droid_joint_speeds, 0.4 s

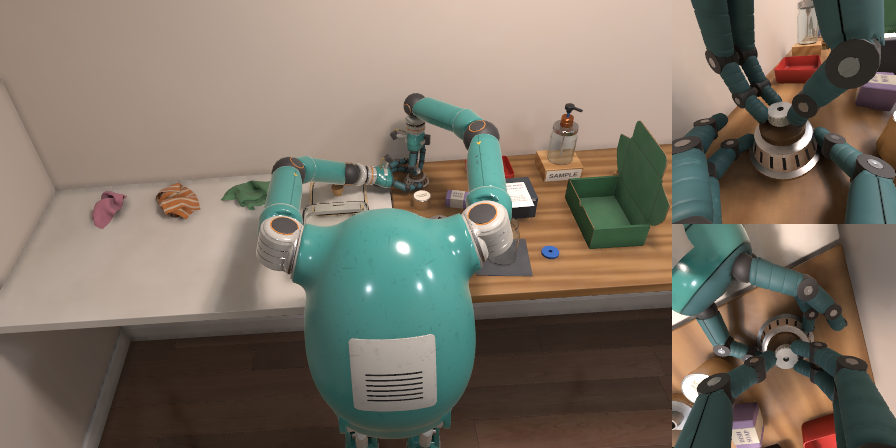R joints 113 37 -94 50 107 -81 56, 644 -136 55, 0 -1 -100, 93 -36 0, 15, tips 0 -16 144, 12 15 145, -12 17 146. L joints 104 27 -114 56 -134 -32 -45, 644 -131 21, 24 -92 -31, -97 -21 -14, 78, tips 0 41 146, 12 -69 147, -12 -39 146. Torso joints 432. Base. Camera -953 37 1216, 76 5 -65, 0 -100 -8

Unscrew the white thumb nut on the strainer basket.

[-0.07, -0.03, 0.16, -0.07, -0.12, -0.10, -2.22, 0.99, 0.000, 0.000, 0.000, 0.000, 0.000, 0.000, 0.000, 0.000, 0.000, -0.01, -0.01, 0.00, -0.02, 0.00, -0.01, 0.00, 0.51, 0.000, 0.000, 0.000, 0.000, 0.000, 0.000, 0.000, 0.000, 0.000, 0.001, 0.000, 0.000, 0.000]
